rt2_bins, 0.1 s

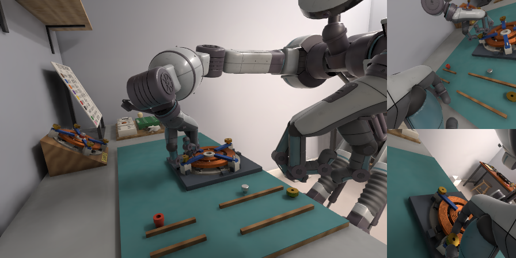R 767 46 67, -1 2 -100, -81 -59 0, 13, tips 25 35 132, 26 81 135, 9 56 80. L 642 390 125, 0 0 -100, -86 51 0, 17, tips 24 -32 133, 26 -84 135, 9 -54 93. Base. Camera 922 626 313, -30 -92 -25, -94 33 -9

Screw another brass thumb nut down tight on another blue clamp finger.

0 128 128 128 128 128 138 227 128 128 128 128 128 128 128 128 129 128 128 128 128 128 128 219 128 128 128 128 128 128 128 128 128 128 128 128
